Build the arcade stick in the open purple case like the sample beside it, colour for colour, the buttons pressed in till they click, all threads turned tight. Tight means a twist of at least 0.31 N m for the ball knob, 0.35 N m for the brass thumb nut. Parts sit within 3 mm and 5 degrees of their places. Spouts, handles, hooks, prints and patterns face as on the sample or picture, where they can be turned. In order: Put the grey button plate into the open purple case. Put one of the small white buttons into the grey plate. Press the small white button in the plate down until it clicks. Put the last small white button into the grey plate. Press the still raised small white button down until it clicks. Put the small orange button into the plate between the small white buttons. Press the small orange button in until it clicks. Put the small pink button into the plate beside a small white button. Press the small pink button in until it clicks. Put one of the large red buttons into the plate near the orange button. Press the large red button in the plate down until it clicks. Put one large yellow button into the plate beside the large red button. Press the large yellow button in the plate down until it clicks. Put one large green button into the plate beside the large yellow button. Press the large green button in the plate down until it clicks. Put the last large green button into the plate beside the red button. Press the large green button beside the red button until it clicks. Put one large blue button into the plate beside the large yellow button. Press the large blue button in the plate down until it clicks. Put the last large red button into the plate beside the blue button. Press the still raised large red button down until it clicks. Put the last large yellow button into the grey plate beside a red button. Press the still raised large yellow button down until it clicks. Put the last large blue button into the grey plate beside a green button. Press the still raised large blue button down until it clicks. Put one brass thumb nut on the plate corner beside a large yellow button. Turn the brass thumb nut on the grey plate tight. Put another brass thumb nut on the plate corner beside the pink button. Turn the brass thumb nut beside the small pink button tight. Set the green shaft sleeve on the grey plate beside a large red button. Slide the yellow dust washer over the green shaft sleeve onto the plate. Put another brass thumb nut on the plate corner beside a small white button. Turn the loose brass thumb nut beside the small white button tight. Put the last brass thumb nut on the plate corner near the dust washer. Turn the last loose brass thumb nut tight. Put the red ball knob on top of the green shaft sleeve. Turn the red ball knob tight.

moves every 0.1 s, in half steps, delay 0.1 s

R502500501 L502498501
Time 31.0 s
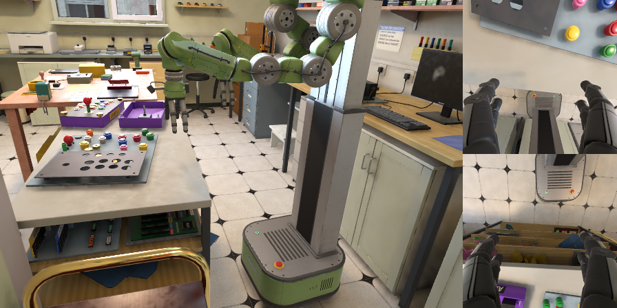C524 R493590597500600500534500406126t518426647i518574647m482574647r482426647e560555622 L453590513500600500466500594126t518574647i518426647m482426647r482574647e529543521

B503501500
B509502500
R501498498 B519505500
B529507500
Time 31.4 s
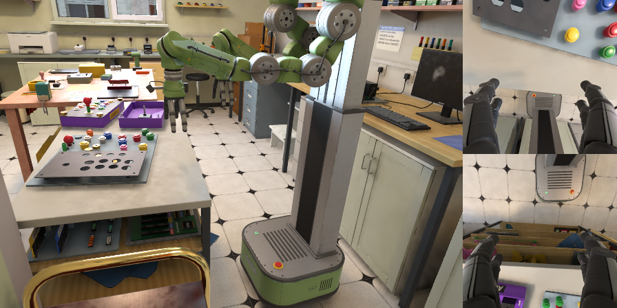C524 R491590596500600500534500406126t518426647i518574647m482574647r482426647e559555621 L452589512500600500466500594126t518574647i518426647m482426647r482574647e527543520

B538510501
B545511501
B551513501
B555514501
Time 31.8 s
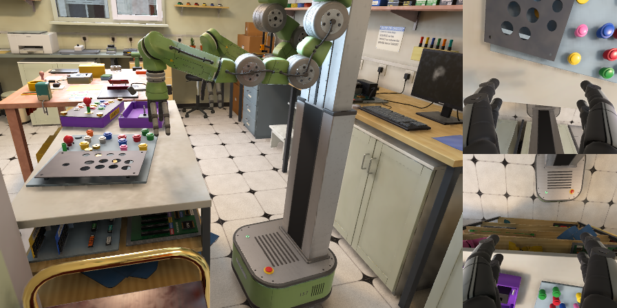C524 R477590586500600500534500406126t518426647i518574647m482574647r482426647e547555613 L438590503500600500466500594126t518574647i518426647m482426647r482574647e515543511

B556514501
B556514501
B554514500
B551513500
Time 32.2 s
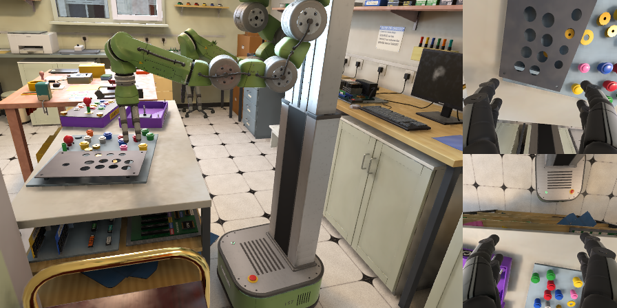C524 R457590572500600500534500406126t518426647i518574647m482574647r482426647e527555600 L418590489500600500466500594126t518574647i518426647m482426647r482574647e496543498

L504498500 B545511501
B538509501
B530508501
B521506500
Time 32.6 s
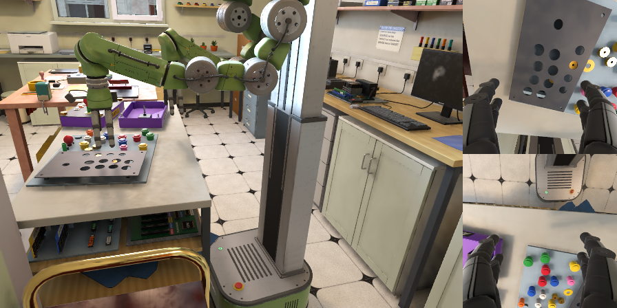C524 R441590562500600500534500406126t518426647i518574647m482574647r482426647e511555589 L402591478500600500466500594126t518574647i518426647m482426647r482574647e480543487

R507498503 B511503500
hold
hold
hold
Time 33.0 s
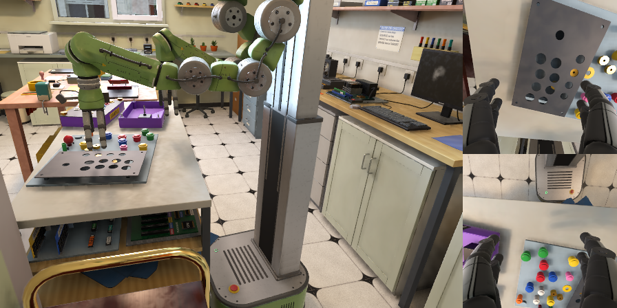C524 R438590559500600500534500406126t518426647i518574647m482574647r482426647e506555585 L399590475500600500465500594126t518574647i518426647m482426647r482574647e475543484

hold
hold
hold
hold
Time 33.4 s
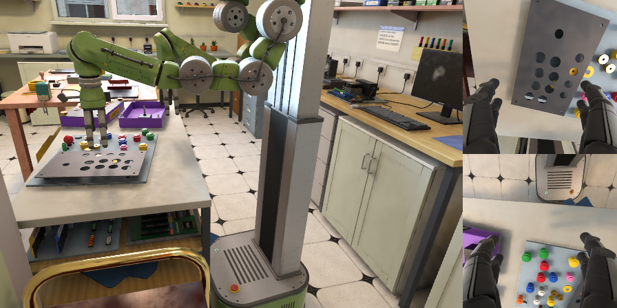C524 R439590560500600500534500406126t518426647i518574647m482574647r482426647e506555585 L399590476500600500466500594126t518574647i518426647m482426647r482574647e475543484

hold
hold
hold
R497502486500510500500t500501500i500499500m500499500r500501500 L506498492500498500500
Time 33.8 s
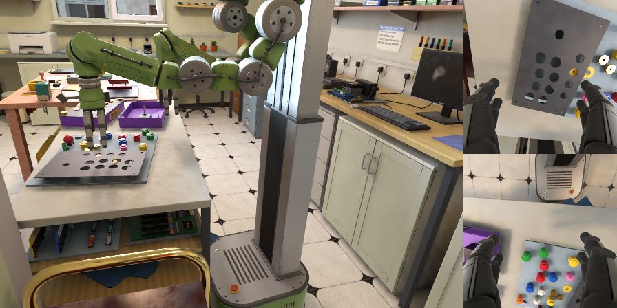C524 R439590560500600500534500406126t518426647i518574647m482574647r482426647e506555585 L400590476500600500465500594126t518574647i518426647m482426647r482574647e475543483

R491504466500522500500t500507502i500490503m500490503r500510503 L508500482500496500500
R483506443500536500500t500502500i500499500m500499500r500501500 L513500464500492500500
R477510427500550500500t500507502i500489503m500489503r500511503 L519500450500488500500
R471512405499564502500t500498499i500504498m500504498r500496498 L529498432500484500500
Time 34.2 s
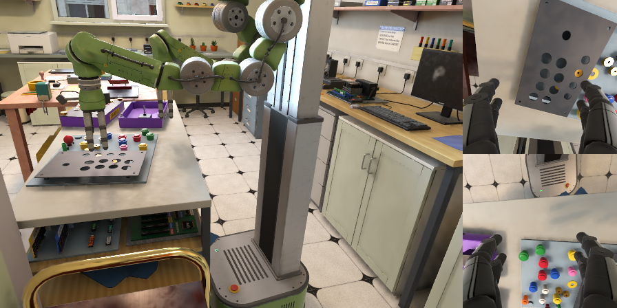C524 R436591552501600500516500401123t518430648i518569648m482569648r482431648e502556584 L401590471500600500462500592126t518574647i518426647m482426647r482574647e476543482

R467514388499576502500 L539498419500482500500
R464516376499582502500r500494498 L549498406500478500500
R463516373497584501500t500498499i500503499m500503499 L557500396500476500500
R463516373497584501500e428508424 L569500390500472500500
